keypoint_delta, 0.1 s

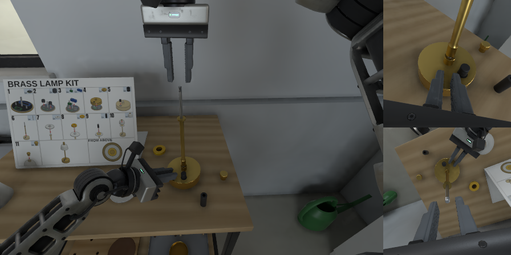R -26 113 343, 0 100 0, -100 0 9, 27. L -63 400 312, 67 51 55, 63 1 -77, 12. Base. Head -24 36. Camera 1248, 0 59 81, 100 0 0

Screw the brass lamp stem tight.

R499522502490500500512500498 L500507500498505498498505498 B500500500
